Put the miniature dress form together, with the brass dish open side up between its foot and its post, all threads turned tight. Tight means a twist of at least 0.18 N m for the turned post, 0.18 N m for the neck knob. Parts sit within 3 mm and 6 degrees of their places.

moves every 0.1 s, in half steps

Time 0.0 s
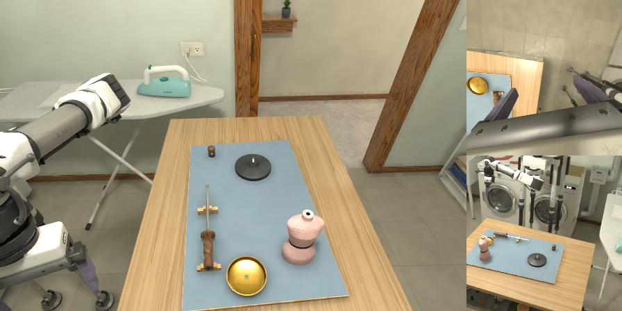C541 R427610292501599488408496461110e425574387

hold
R507506504499494498500
R520514509494484492500
R542528522489466485500
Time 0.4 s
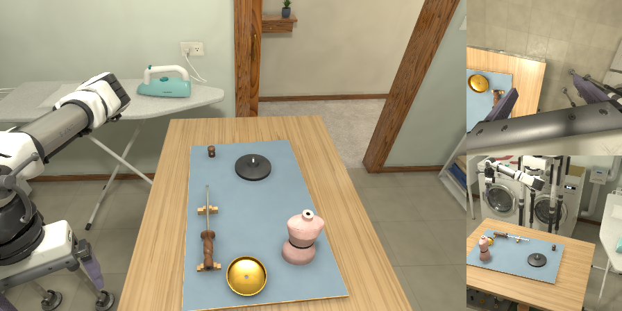C541 R430612293505599486411498455110e425575389

R564540534483448475500
R578550541478436470500
R586554545475432465500e465518568
R587556548475430465500
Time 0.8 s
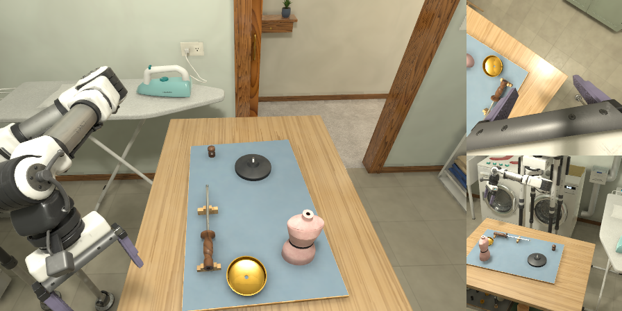C541 R445622301533592480439504421110e418577402

R583554549477432468500
R568542541480444473500
R550530531486460480500
R529518517493476488500
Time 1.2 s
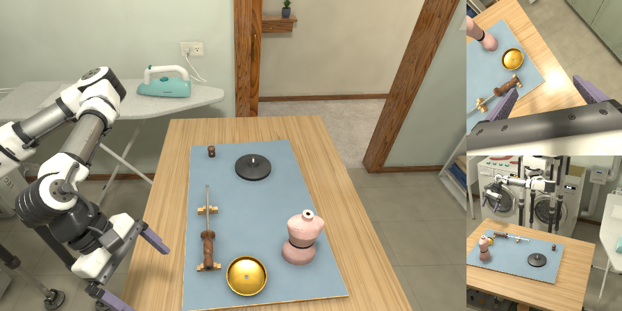C541 R458630308554583484471500404110e415580408

R513508507
hold
R500498500500500500500
hold
B501500500
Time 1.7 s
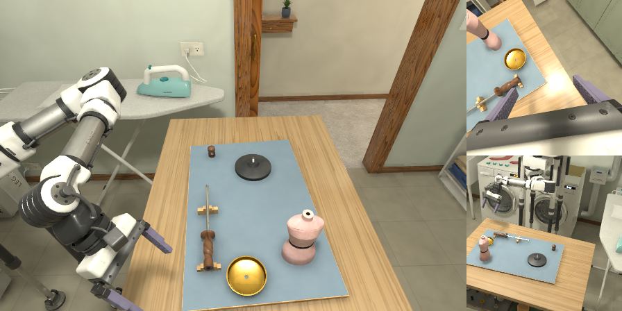C541 R459630309555582485473500404110e415580408

B510502500
B524505500
B541508500
R506506501 B553511500
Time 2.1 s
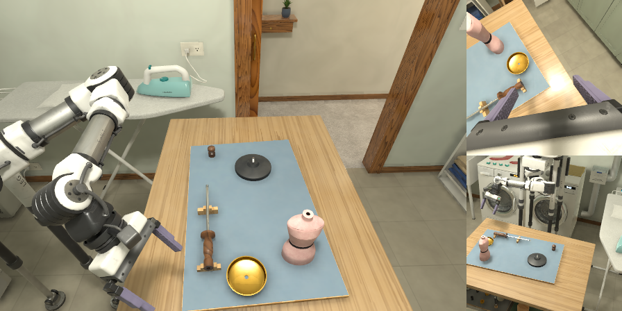C541 R466630310555582485473500404110e423580409

B559512500
B559512499
B552511499
B541509500
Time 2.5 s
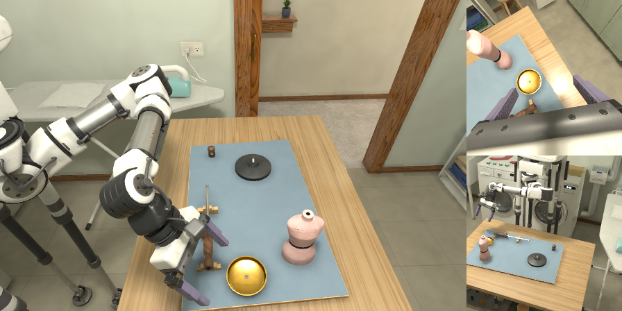C541 R490630313555582485473500404110e446580412

B525505500
hold
hold
hold
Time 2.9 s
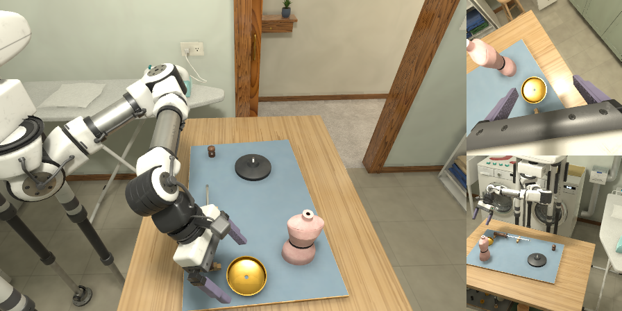C541 R496630314555582485473500404110e453580413

hold
hold
hold
hold
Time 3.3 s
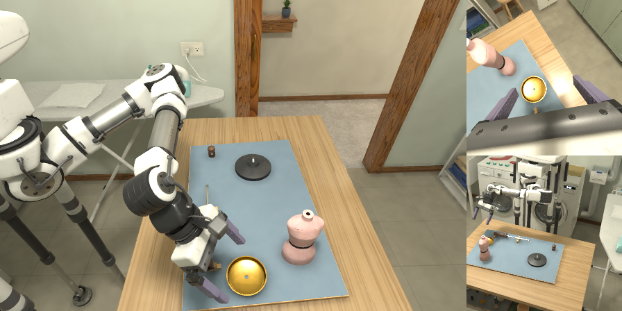C541 R496630314555582485473500404110e453580413

R504512509
R508528518
R514552534501498502500
R520570546
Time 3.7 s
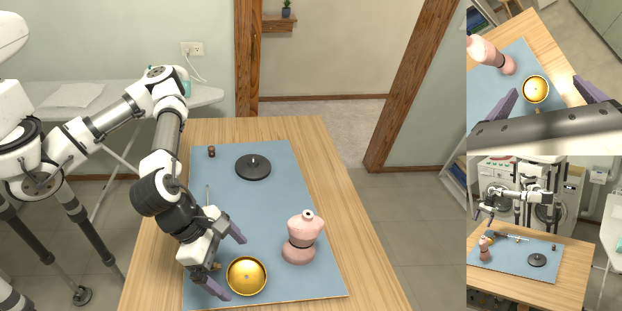C541 R498635317555582485474500404110e452583416

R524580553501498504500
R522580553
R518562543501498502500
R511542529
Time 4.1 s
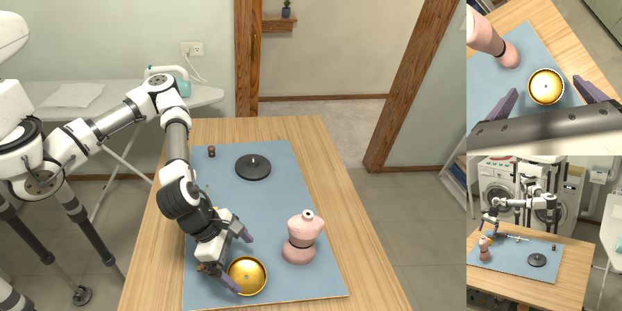C541 R502650327553584486475500403110e448592423

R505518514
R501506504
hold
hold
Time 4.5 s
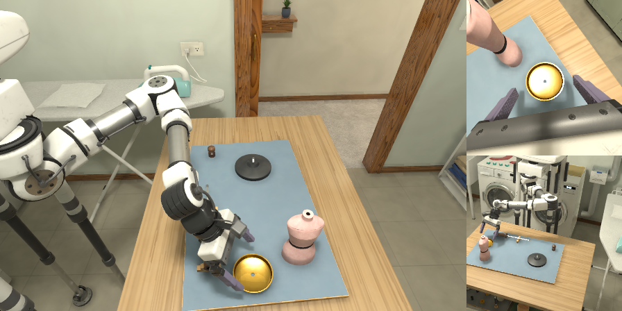C541 R503652329553584487475500403110e447593424

hold
hold
R514508503
R528516505500498500500
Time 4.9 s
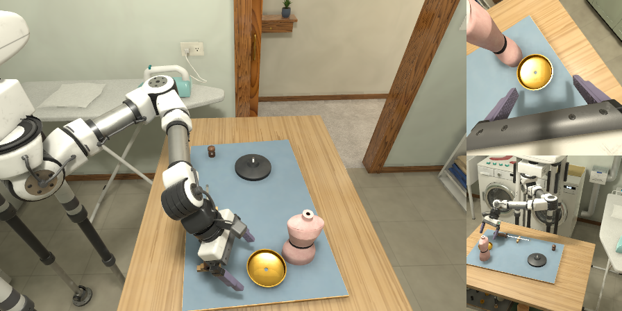C541 R504653329553584487475500403110e447593423

R543528508498496500500
R552534508499496498500
R543542508500496498500
R528542503
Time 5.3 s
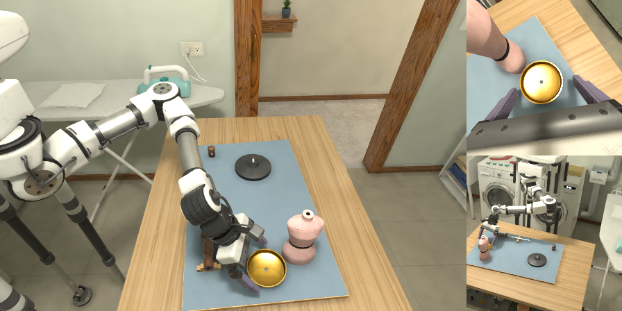C541 R513659330554583488478500403110e449598422

R514538501
R508526500
R502516500
hold
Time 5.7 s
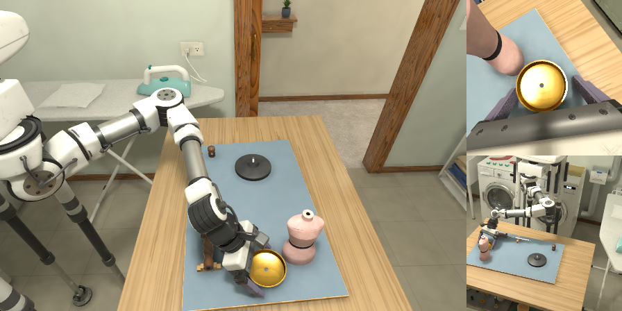C541 R515665330554583488478500402110e450602421

hold
R500500500500500500460
R500500500500500500460
R500500500500500500460
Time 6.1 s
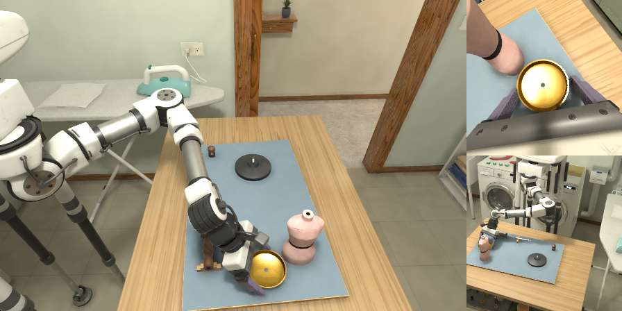C541 R515665330554583488478500402096e450602421

R498500500500500500460
R499500498500500500490
R500500498500500500490
R500500500500500500490
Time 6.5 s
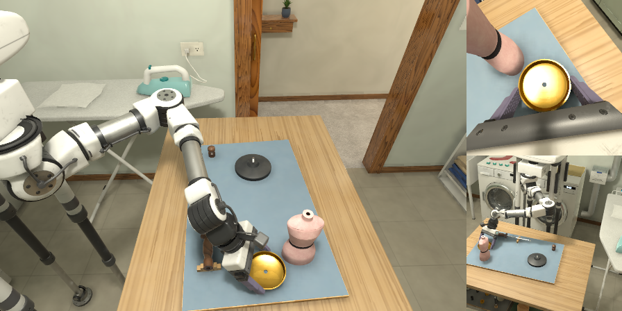C541 R514665330554583488478500402095e450602421

hold
R500500500
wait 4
R500486500
R501470502
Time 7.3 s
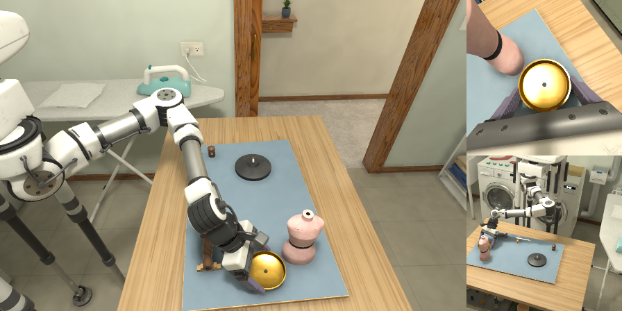C541 R514664330554583488478500402095e450602421

R501448515500496500500e490464506
R498440533500490500500e480458516
R497446565500482498500e461466534
R495464598500474500500e446478545
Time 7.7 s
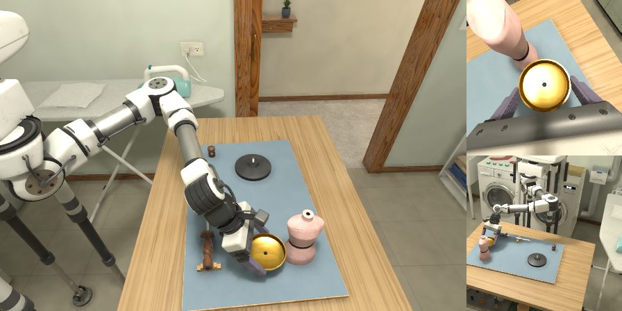C541 R514654339555583493487500401095e446595425

R494478622500466500500e431482556
R494484630500464500500
R493486632500462500500
R493486634500462500500
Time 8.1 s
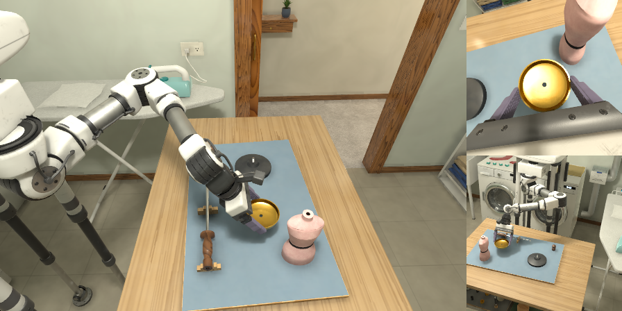C541 R513650365555583506512500401095e432592435

R493486634500462500500
R493486634500462500500
R494488630500464500500
R494488620502466499500
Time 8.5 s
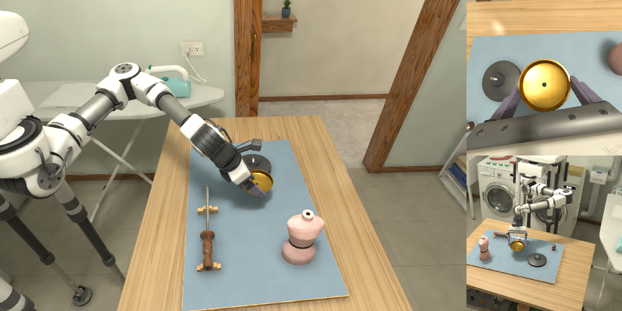C541 R512648391552583520536499407095e418591442

R495490591502474499500
R496492561500482500500
R497496530500490500500
R499498512
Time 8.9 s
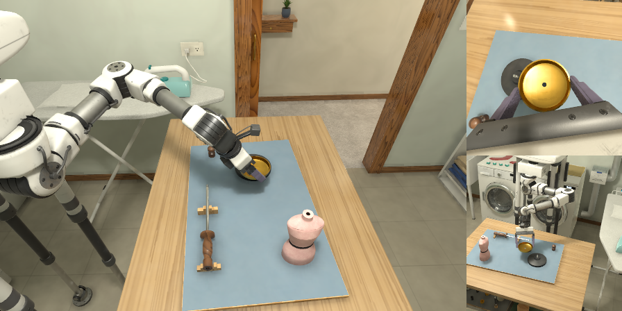C541 R512647402549583526547500412095e412591444

hold
hold
R503500515e491494502
R504502534
R505504565
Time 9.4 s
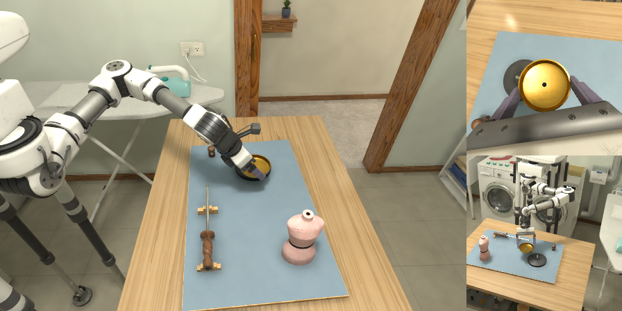C541 R512647405549583526547500412095e411590444

R507506584
R507512590
R507516576
R505516548
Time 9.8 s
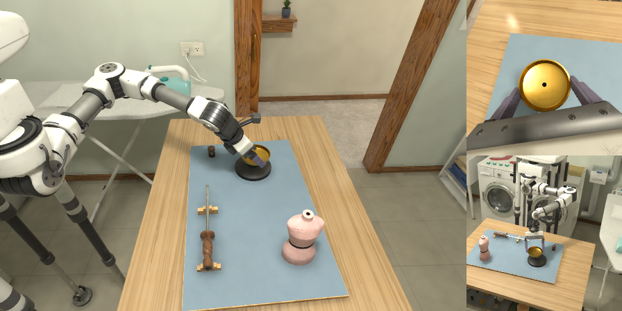C541 R514650421549583526547500412095e404593447

R500514525
R501508506
hold
hold
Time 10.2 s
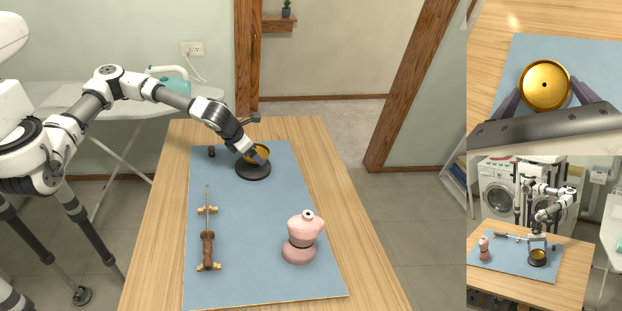C541 R514652424549583526547500412095e403594447

hold
hold
R491500496
R485502492
R487502493
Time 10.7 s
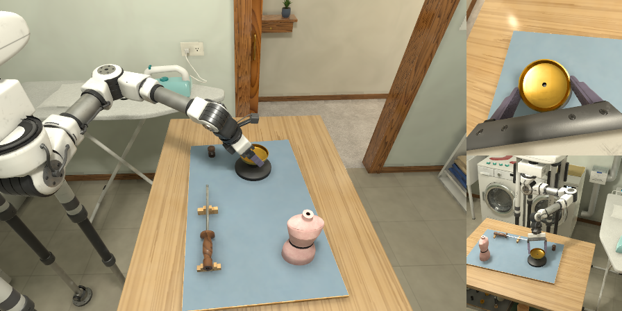C541 R513652423549583526547500412095e402594447

hold
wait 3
R500500500
R500504502
R500510502
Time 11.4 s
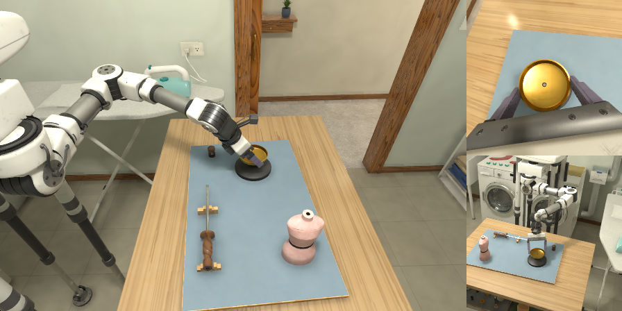C541 R513652423549583526547500412095e402594447

R500512502
R500512500
R500510500
R500510500
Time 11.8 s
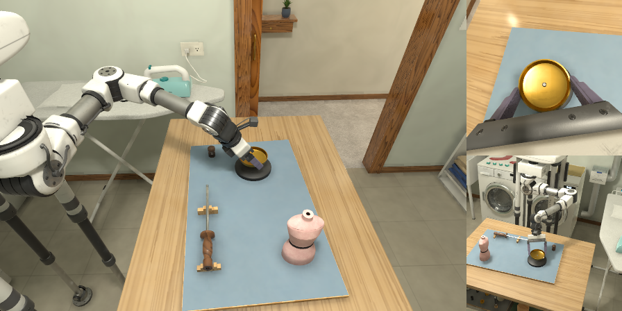C541 R513655423549583526547500412095e402596447

R500510500
R500510500
R500510500
R500512500
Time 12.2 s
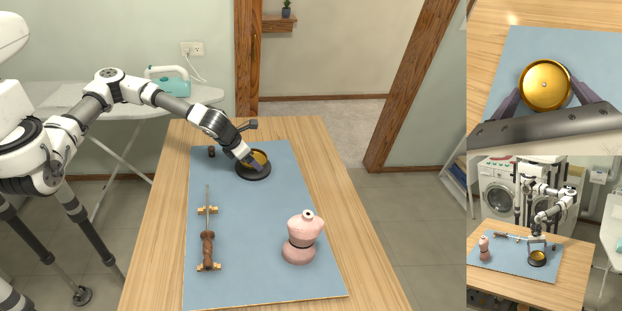C541 R513657423549583526547500412095e402597448

R500512500
R500508500
R498500500
hold
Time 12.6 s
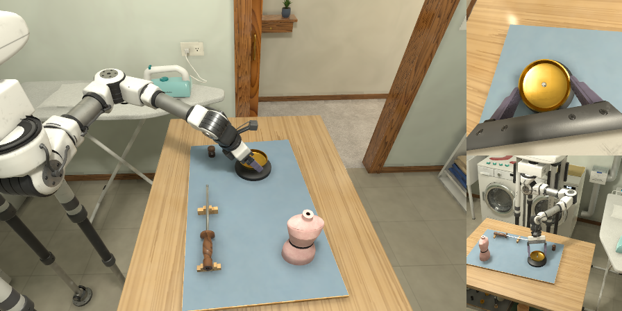C541 R513658423550583526547500412095e402598448

hold
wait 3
R500500500500500500515
hold
hold
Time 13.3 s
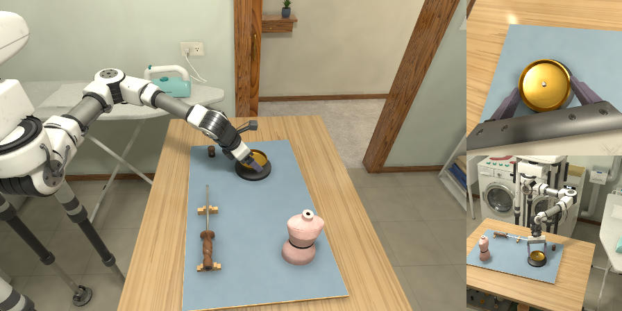C541 R512658423550583526547500412099e402598448

hold
hold
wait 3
R497488497
R492476492498500501500
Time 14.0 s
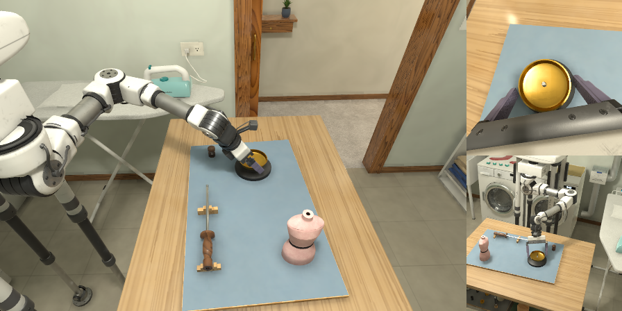C541 R512657423550583526547500412110e402597448

R479464475491494504500
R468462453482486506460
R456474424471476511460
R449490404459468515460
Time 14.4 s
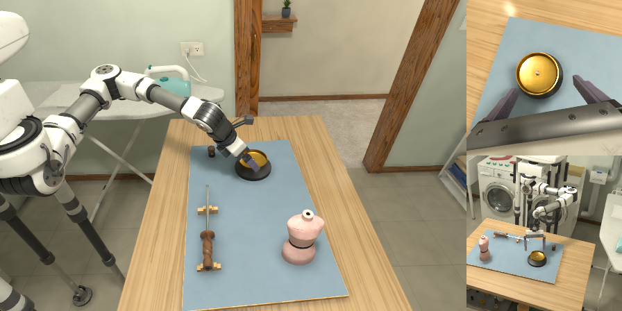C541 R506651415544588520554492417106e401594447

R444500388452462519460
R443502384450460519460
R442504381448460520471
R442506381448460520500
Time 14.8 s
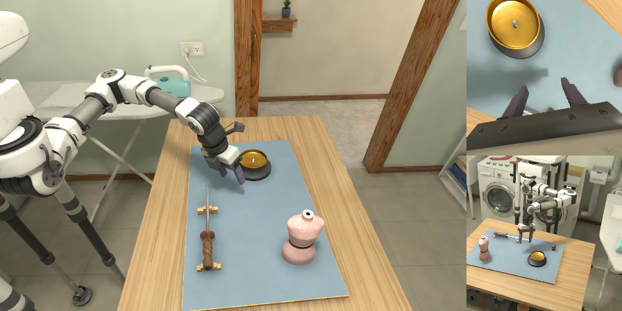C541 R495651393529596499576477439059e405599447

R442504381448460520500
R442504379448460519500
R449504379448460519500
R457504379450460521500
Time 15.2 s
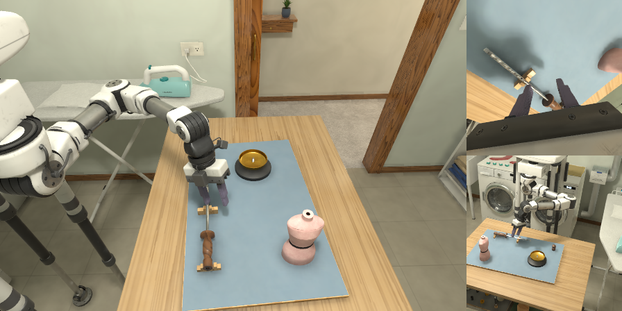C541 R483651369520594473592472472048e405607447

R473504380450462519500
R486506388455464518500
R496504413464472512500
R500502440475482509500
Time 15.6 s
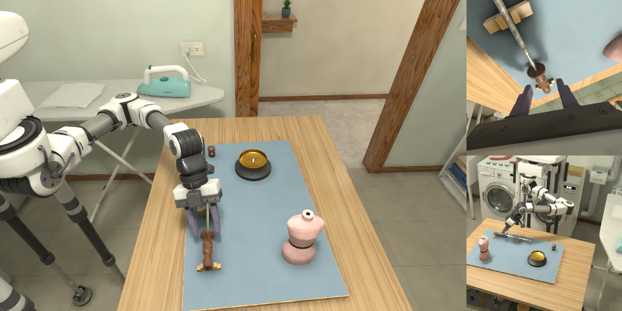C541 R479652348518585450598480502048e410617445

R501502471
R500502490496496501500
hold
hold
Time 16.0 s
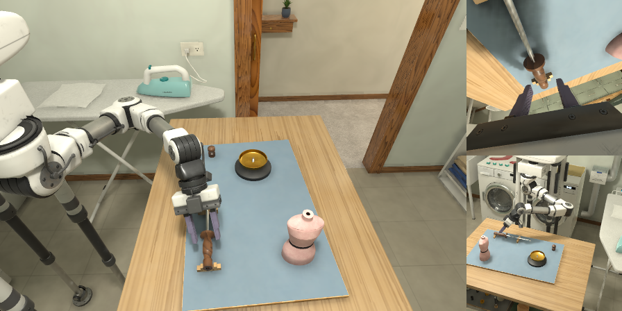C541 R479652344519582446598482508048e411619444

R501512494
R501526488
R501542486
R500548490
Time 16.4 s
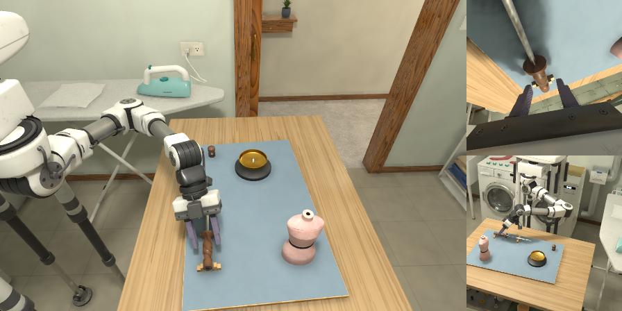C541 R479657342519582446598482508048e412621444

R501542494
R500530498
R500516500
hold
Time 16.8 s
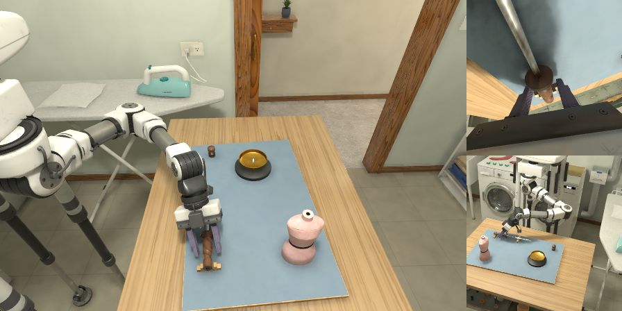C541 R479663341519582446598482507048e411625443

hold
R500500500500500502460
R500500500500500502460
R500500500500500500460
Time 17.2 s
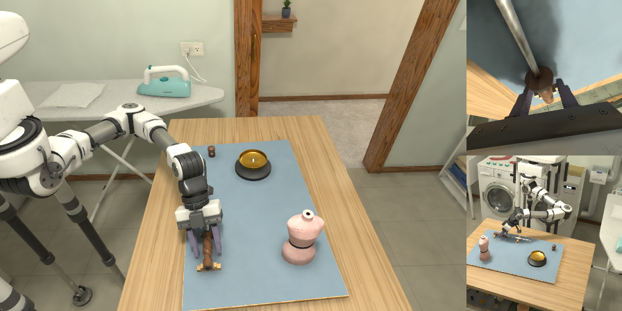C541 R479663341518582446598483508048e411625443

hold
hold
hold
hold
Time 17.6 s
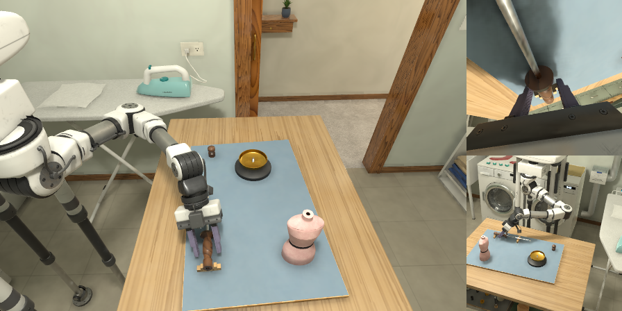C541 R479663341519582446598482508041e411625443

hold
R500500500500500500466
hold
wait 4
R498490501
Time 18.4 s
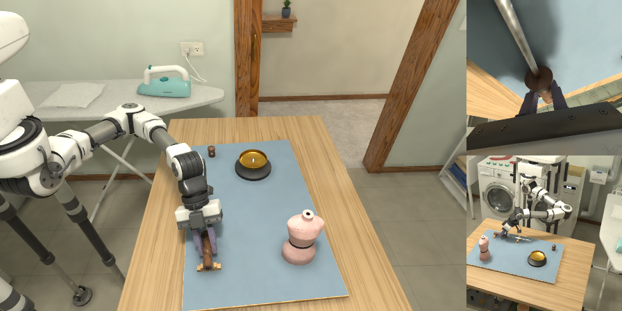C541 R479663341519582446598482508025e411625443

R499478504502500500500
R504462519511502498500
R509454539524506495500
R516456572541512493500
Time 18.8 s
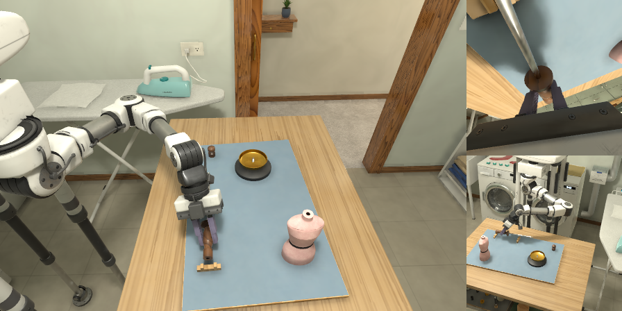C541 R480656347519587455598480503025e413618444

R522466596554514490500e514400503
R526472613564516489500e511398498
R527474620568518490500
R526474623570518490500
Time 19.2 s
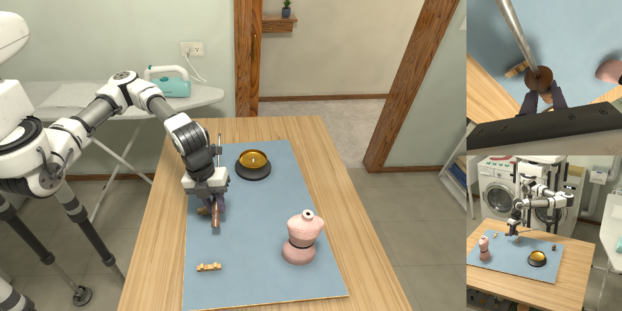C541 R486651369523597493595476482025e415598444

R526474625571518488500
R528474626571518488500
R528472626571518488500
R528472624571518488500
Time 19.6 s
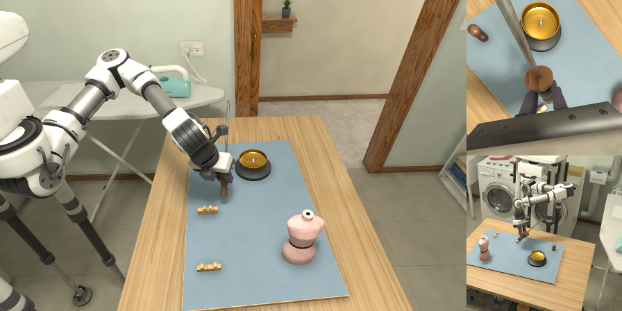C541 R491645393533588534590482460025e413581441

R527472621569518488500e486472497
R526474617566518489500e485488501
R522478608562516490500e484502506
R517482582549512491500e486510509
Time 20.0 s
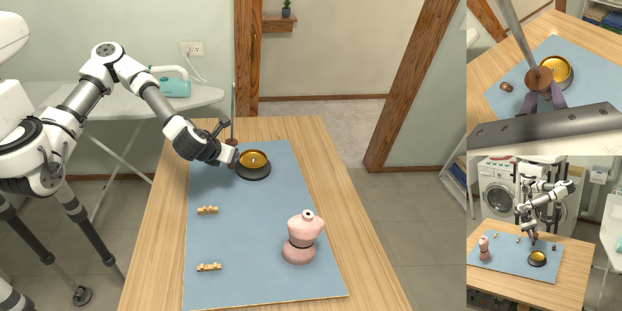C541 R497640416545563563583497445025e410576441

R512488554532508493500e487512509
R506494528517506498500
R502498511506502499500
hold
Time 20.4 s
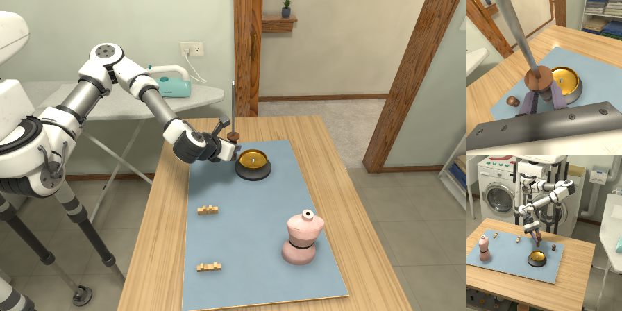C541 R498639421548556568581501442025e409577442

hold
hold
R513502505
R529502509
R548504515
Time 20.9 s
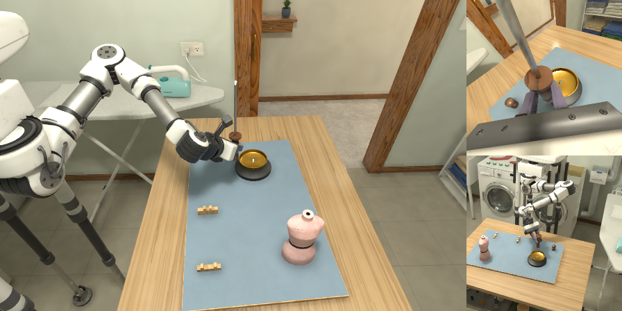C541 R500640422548556568582501442025e410578442

R559506518
R565508522
R559510520
R542510514
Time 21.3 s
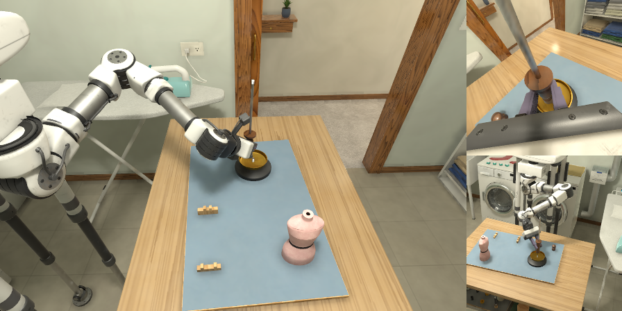C541 R512642425547556568582501442025e417581440

R523510508
R508506502
hold
hold
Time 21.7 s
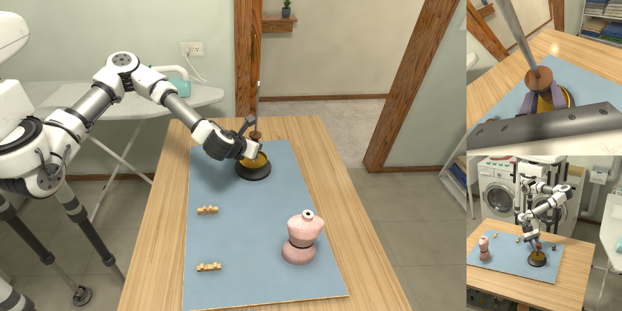C541 R515643426548556568582500442025e419583440

hold
R500502500
R500506500
R500510500
R500512500
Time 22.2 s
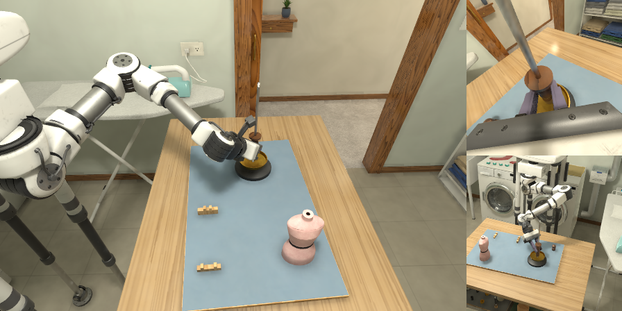C541 R515644426548556568582500442025e419583440

R500512500
R500518500
R500502500500500500500
hold
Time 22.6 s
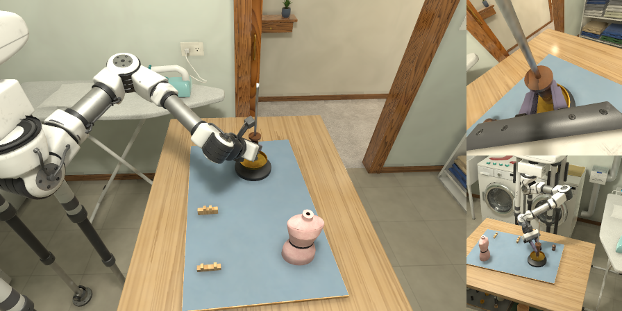C541 R515644426548555568582500442025e419584440

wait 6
R500504500
hold
R498504501
R500504502
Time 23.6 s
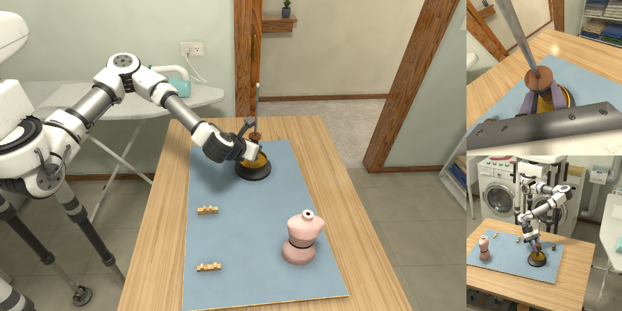C541 R515644426548555568582500442025e419584440

R501504502
R502504500
R502504499
hold
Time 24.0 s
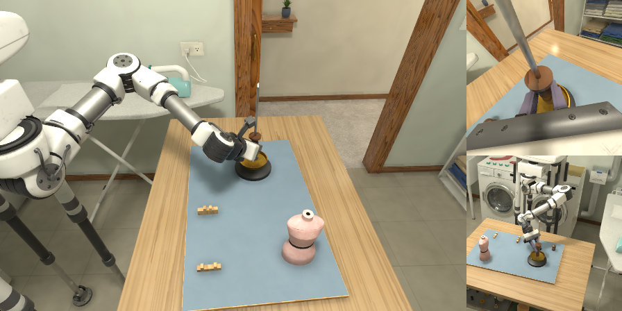C541 R515644426548555568582501442025e419584440

hold
R500504498
R499504498
R498504500
hold
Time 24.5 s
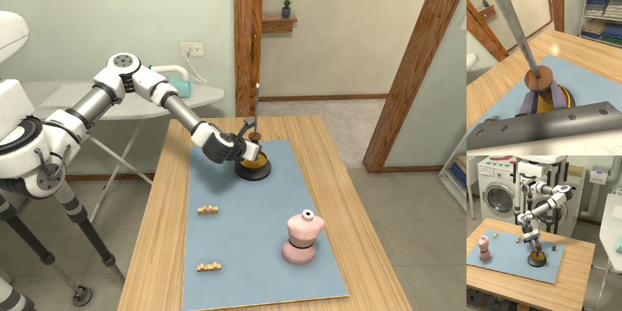C541 R515644426548554569582500442025e419584440

R496504501498500501500
hold
R499504504
R500502502
